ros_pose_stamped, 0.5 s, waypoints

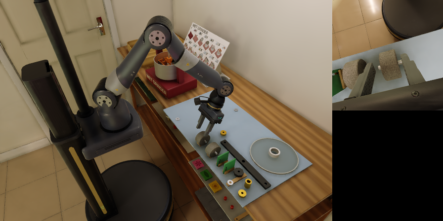R 386 -268 98, -42 0 -91, 0 100 0, 48. Base. Camera -44 -858 841, 31 70 -65, 89 -46 -7
pose: {position: {x: 0.3862, y: -0.2675, z: 0.0981}, orientation: {x: 0.001, y: -0.977, z: 0.001, w: 0.213}}
gripper: {position: 0.0476}
base: {forward: 0.0000, left: 0.0000, turn_left: 0.000}

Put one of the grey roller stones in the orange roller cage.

pose: {position: {x: 0.3864, y: -0.2680, z: 0.0795}, orientation: {x: 0.001, y: -0.977, z: 0.001, w: 0.212}}
